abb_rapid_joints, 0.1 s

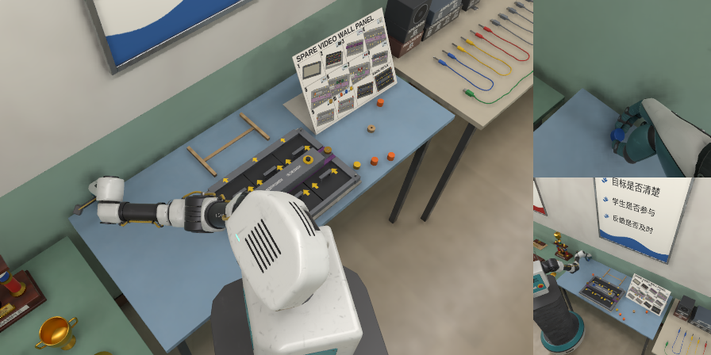R joints 20 33 51 2 -50 52, 452 -622 20, 0 0 -100, 50 -86 0, 18, tips 15 29 124, 24 63 125, 6 63 125, -10 40 66, -21 39 59. Torso joints 437. Base. Camera 89 289 1367, -10 -56 -82, -98 19 -1
MoveAbsJ [20.5,33.5,50.5,2.3,-50.1,52.5], vmax, fine, tool0;
g_MoveTo 18.3;
Set_thumb [15.1,29.5,124.4];
Set_index [24.0,62.5,125.4];
Set_middle [6.1,63.0,125.0];
Set_ring [-9.6,40.1,65.6];
Set_little [-21.0,39.1,59.1];
Set_torso [436.9];
Set_base [0.0,0.0,0.0];

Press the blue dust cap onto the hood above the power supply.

g_MoveTo 2.1;
Set_thumb [17.1,53.5,116.4];
Set_index [22.0,50.5,121.4];
Set_middle [6.1,54.0,121.0];
Set_ring [-9.6,40.1,63.1];
Set_little [-20.0,39.1,56.1];
Set_base [0.0,-0.1,0.0];
